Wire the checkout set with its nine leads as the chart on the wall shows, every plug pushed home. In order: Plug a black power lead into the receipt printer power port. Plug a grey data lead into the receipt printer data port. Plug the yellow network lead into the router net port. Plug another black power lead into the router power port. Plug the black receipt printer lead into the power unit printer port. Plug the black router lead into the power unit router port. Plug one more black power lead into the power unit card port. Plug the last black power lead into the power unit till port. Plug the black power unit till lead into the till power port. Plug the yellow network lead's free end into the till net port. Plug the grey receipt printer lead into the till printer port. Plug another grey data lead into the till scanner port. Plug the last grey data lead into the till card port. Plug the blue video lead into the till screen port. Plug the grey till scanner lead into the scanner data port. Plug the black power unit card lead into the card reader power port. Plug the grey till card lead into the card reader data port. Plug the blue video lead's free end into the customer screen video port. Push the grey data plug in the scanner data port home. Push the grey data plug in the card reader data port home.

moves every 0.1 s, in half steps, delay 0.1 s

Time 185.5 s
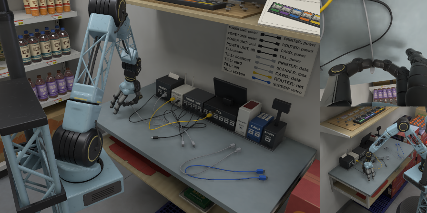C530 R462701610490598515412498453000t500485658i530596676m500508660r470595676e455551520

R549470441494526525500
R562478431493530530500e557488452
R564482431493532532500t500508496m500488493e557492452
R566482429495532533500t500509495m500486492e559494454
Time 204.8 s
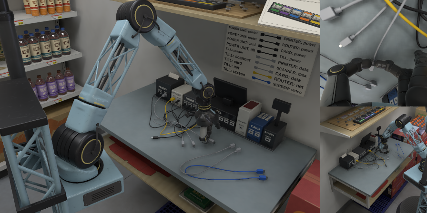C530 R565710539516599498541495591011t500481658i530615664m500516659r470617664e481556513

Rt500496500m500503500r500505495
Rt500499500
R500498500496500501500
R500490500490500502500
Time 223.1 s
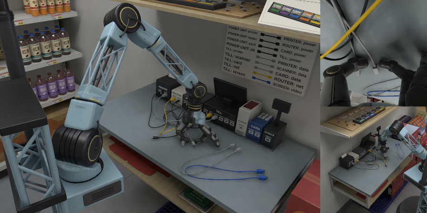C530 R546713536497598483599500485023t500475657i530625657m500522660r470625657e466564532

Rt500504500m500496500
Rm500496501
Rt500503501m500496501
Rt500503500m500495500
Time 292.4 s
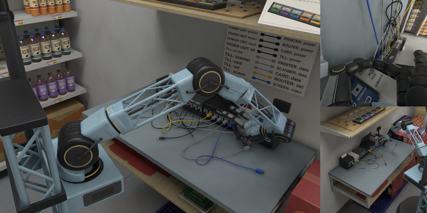C530 R600699544451549572462414533000t500487658i530614665m500509660r470615664e542598478

hold
hold
R502504502500498502500
R507508505499496504500
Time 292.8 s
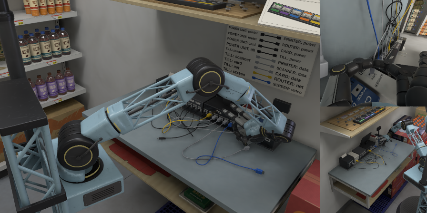C530 R600699544451549572462414533000t500487658i530622659m500509660r470625656e542598478

R514510510497494505500
R514506512499496504500
R510504511501498504500
R503504506
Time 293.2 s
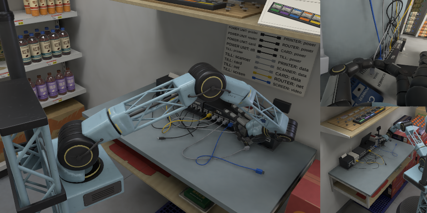C530 R603701546447549569463413533000t500487658i530622659m500509660r470625656e544604479

R501502506500500500500
R501500506
hold
R503500504
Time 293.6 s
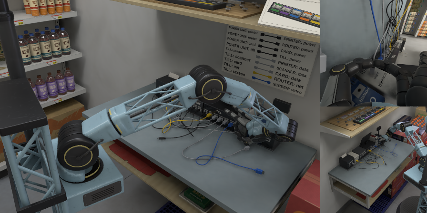C530 R603702547446548569464413533000t500487658i530622659m500509660r470625656e545606480

hold
hold
hold
R503496506504504501500
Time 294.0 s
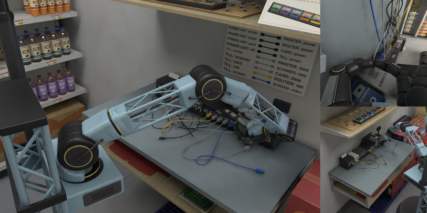C530 R603701547446548569464413533000t500487658i530622659m500509660r470625656e545606480

R506494509509510505500
R504492510511512506500
R502492510511512506500
R502492510511512506500
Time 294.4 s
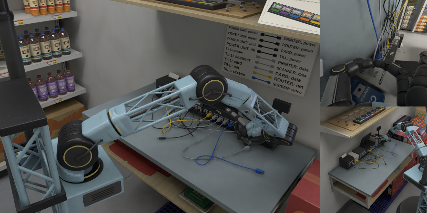C530 R603700548450542575469410530000t500487658i530622659m500509660r470625656e545605477

R504494510513514504500i500504497r500502498
R502496510512518500500
R502496510510522496500r500502498
R502498510507524493500r500502498
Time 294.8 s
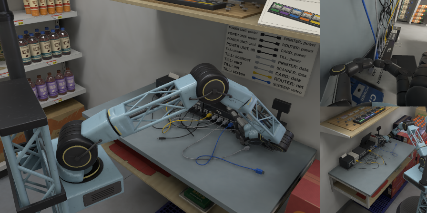C530 R602699548459535584475407526000t500487658i530626655m500509660r470626656e545602473

R503498508507524491500
R509498505503510495500
R514498502498494500500
R514502502495480505500
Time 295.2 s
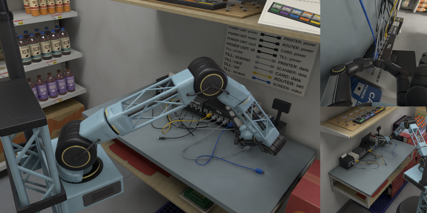C530 R602699549468534589475407527000t500487658i530626655m500509660r470627655e543597470

R513500504495476505500t500504498
R509502505
R505500507500500498500
R501498508503510495500
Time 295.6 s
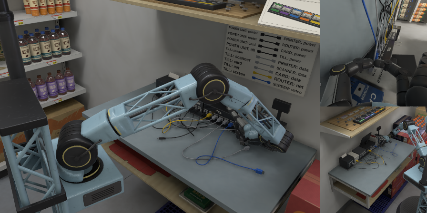C530 R603699548459535584475407526000t500487658i530626655m500509660r470627655e545602471

R501500508505514495500
R505500507502502500500
R507500505496488503500
R507502505496488503500
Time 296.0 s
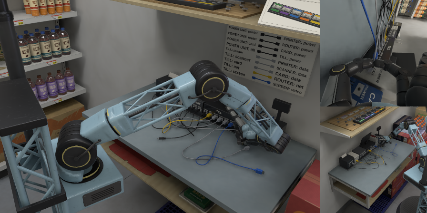C530 R603699548462535586475407526000t500487658i530626655m500509660r470627655e544599470

hold
hold
R505500507
hold
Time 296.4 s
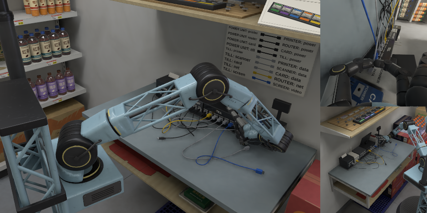C530 R603699548459535584475407527000t500487658i530626655m500509660r470627655e545601471

R503500508504510497500
R504500510507520493500
R504498510507524491500
R505500507507524493500
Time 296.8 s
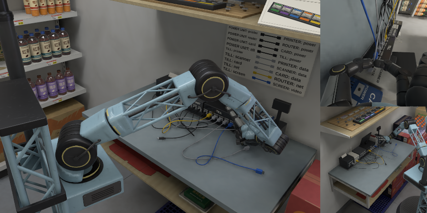C530 R602699549468534589475407526000t500486658i530626655m500509660r470627655e543598469

R511500504503510495500
R516498501498494500500
R517500503495480505500t500503498
R517498503493476505500
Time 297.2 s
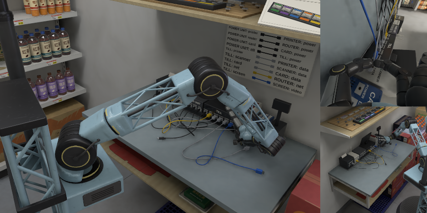C530 R602699549471533590475407527000t500486658i530626655m500508660r470627655e542595467

R511500504496486503500
R505500507502502498500
R504500510505512495500
R504500510505512495500
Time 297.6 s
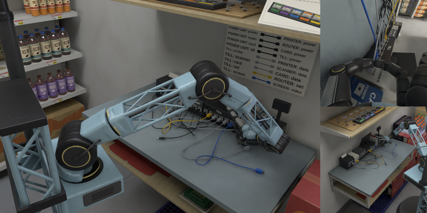C530 R603699548465534587475407527000t500486658i530626655m500508660r470627655e544599469

R507500507500500498500
R511500506496488503500
hold
R509500507500496500500
